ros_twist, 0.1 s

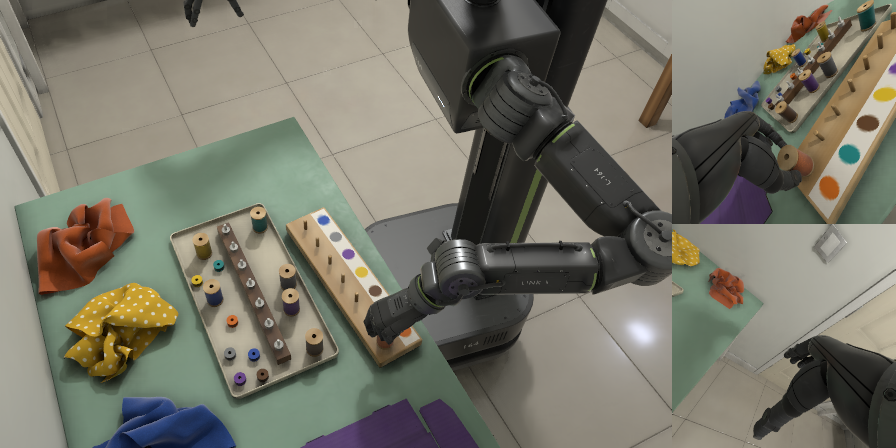R 494 -281 248, 0 0 -100, 100 0 0, 81, tips 13 -10 103, 18 89 104, 3 90 105, -11 90 102, -24 88 86. L 355 420 72, 0 0 -100, -99 10 0, 20, tips 12 -17 104, 12 -63 105, 5 -37 52, -9 -36 47, -18 -35 43. Base. Camera 594 910 1065, -18 -58 -79, -96 29 0

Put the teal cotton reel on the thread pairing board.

right_twist: {linear: {x: 0.000, y: 0.000, z: 0.000}, angular: {x: 0.00, y: 0.00, z: 0.00}}
right_gripper: {position: 0.081}
right_thumb: {thumb_x: 0.000, thumb_y: 0.000, thumb_z: 0.000}
right_index: {index_x: 0.000, index_y: 0.000, index_z: 0.000}
right_middle: {middle_x: 0.000, middle_y: 0.000, middle_z: 0.000}
right_ring: {ring_x: 0.000, ring_y: 0.000, ring_z: 0.000}
right_little: {little_x: 0.000, little_y: 0.000, little_z: 0.000}
left_twist: {linear: {x: 0.052, y: -0.050, z: 0.100}, angular: {x: 0.00, y: 0.00, z: 0.00}}
left_gripper: {position: 0.030}
left_thumb: {thumb_x: 0.000, thumb_y: 0.000, thumb_z: 0.000}
left_index: {index_x: 0.000, index_y: 0.000, index_z: 0.000}
left_middle: {middle_x: 0.000, middle_y: 0.000, middle_z: 0.000}
left_ring: {ring_x: 0.000, ring_y: 0.005, ring_z: 0.016}
left_little: {little_x: 0.005, little_y: 0.006, little_z: 0.012}
cmd_vel: {linear: {x: 0.000, y: 0.000}, angular: {z: 0.00}}
